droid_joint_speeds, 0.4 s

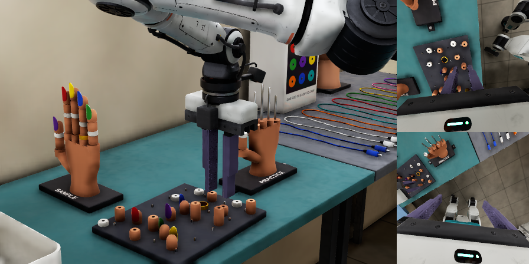R joints 116 5 -85 87 116 -98 85, 370 45 348, 0 0 -100, 0 -100 0, 128. L joints -42 107 21 125 -92 63 -9, 338 359 87, 1 -1 -100, -80 -60 0, 30. Torso joints 374. Camera -689 597 553, 93 -18 -32, -19 -98 0

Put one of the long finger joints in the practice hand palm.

[0.00, 0.00, 0.00, 0.00, 0.00, 0.00, 0.00, 0.00, -0.06, -0.02, -0.04, 0.00, -0.08, -0.07, 0.02, 0.77, 0.000]
